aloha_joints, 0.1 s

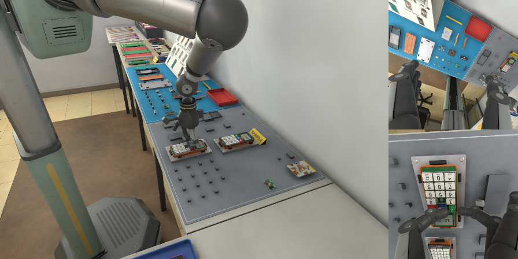R joints 73 66 -116 121 -58 -27 67, 326 -325 26, 0 -3 -100, 30 95 -3, 15, tips 0 -17 128, 23 102 129, 0 16 130, -23 102 129. L joints 130 4 -125 74 -72 46 -115, 595 52 429, 0 0 -100, 0 -100 0, 126, tips 0 76 145, 23 -74 147, 0 -74 147, -23 -74 147. Torso joints 883. Base. Camera -113 -866 557, 54 63 -56, 76 -65 0
[2.266, 0.070, -2.185, 1.293, -1.252, 0.810, -2.007, 1.00, 0.000, 0.076, 0.145, 0.023, -0.074, 0.147, 0.000, -0.074, 0.147, -0.023, -0.074, 0.147, 1.274, 1.144, -2.019, 2.113, -1.007, -0.478, 1.170, 0.12, 0.000, -0.017, 0.128, 0.023, 0.102, 0.129, 0.000, 0.016, 0.130, -0.023, 0.102, 0.129, 0.883, 0.000, 0.000, 0.000]

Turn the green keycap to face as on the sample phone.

[2.266, 0.070, -2.185, 1.292, -1.252, 0.811, -2.007, 1.00, 0.000, 0.076, 0.145, 0.023, -0.074, 0.147, 0.000, -0.074, 0.147, -0.023, -0.074, 0.147, 1.272, 1.144, -2.020, 2.112, -1.003, -0.478, 1.167, 0.06, 0.000, -0.013, 0.129, 0.023, 0.102, 0.129, 0.000, 0.011, 0.130, -0.023, 0.102, 0.130, 0.883, 0.000, 0.000, 0.000]
